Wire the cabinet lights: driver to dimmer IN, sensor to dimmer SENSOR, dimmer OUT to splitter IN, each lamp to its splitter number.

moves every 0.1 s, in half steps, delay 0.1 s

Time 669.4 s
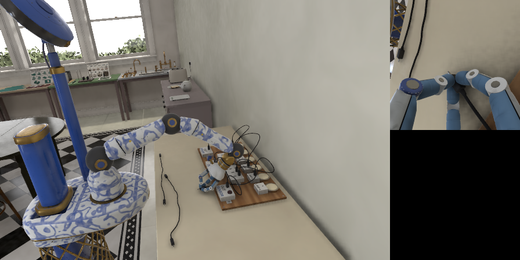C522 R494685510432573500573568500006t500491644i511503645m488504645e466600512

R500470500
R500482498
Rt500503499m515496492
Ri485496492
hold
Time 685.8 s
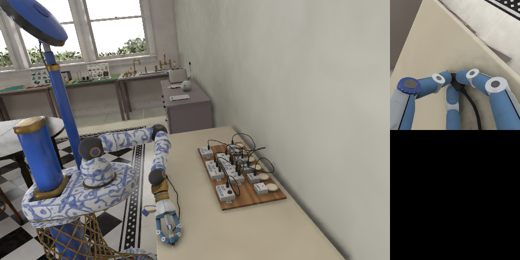C522 R460689431521567428482575564011t500486646i512503646m486503646e442628555

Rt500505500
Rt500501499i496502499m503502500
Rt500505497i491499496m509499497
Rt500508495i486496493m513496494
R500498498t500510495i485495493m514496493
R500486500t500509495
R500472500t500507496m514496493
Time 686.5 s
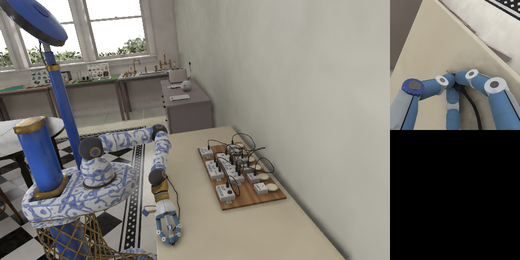C522 R460689431521567428482574564005t500492645i511503646m488503645e442628555

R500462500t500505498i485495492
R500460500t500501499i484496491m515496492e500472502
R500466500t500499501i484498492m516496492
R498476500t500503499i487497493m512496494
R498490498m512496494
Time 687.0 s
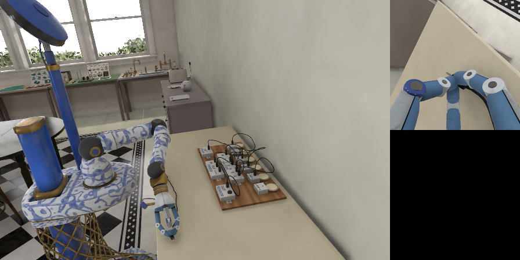C522 R460680431521567429482574564000t500496643i510501645m490503645e442621555

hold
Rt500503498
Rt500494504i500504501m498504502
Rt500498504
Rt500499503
